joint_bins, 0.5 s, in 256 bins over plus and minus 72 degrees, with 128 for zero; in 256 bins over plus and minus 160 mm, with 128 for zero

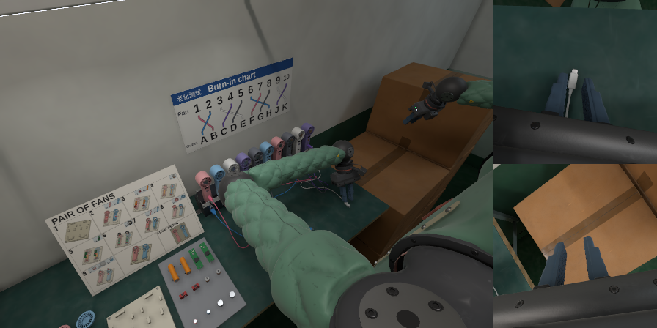R joints 104 114 -112 126 -117 63 -141, 481 -711 254, 44 -16 -88, -35 -94 0, 25. L joints 65 -7 -99 85 -87 87 78, 451 -331 38, -46 12 -88, 25 97 0, 21. Torso joints 795. Base. Camera 122 372 842, 64 -40 -66, -57 -82 -5

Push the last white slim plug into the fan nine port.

128 128 128 128 128 128 128 58 126 128 127 126 127 126 126 0 128 128 128 128
